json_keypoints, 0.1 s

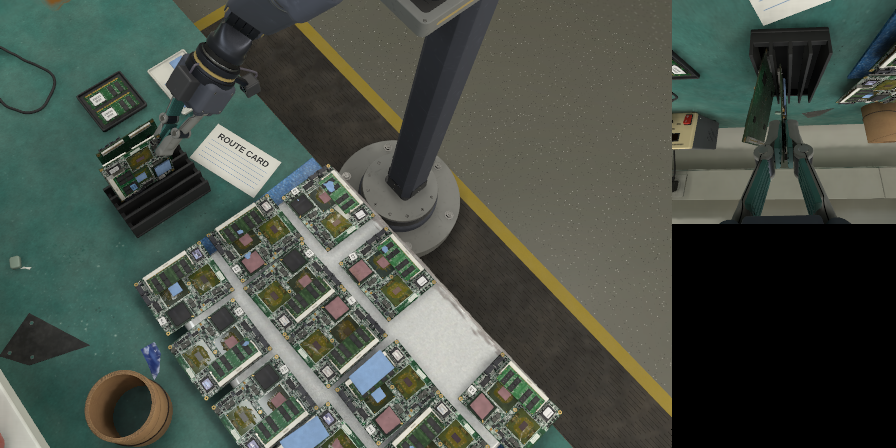R 543 -58 113, 72 -2 -69, 2 100 -1, 4. Camera 663 422 925, -27 -26 -93, -77 64 4
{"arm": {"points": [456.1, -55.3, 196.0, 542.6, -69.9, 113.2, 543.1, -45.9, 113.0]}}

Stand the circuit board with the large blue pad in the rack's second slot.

{"arm": {"points": [455.9, -55.3, 191.0, 542.7, -67.9, 108.4, 543.1, -47.9, 108.2]}}
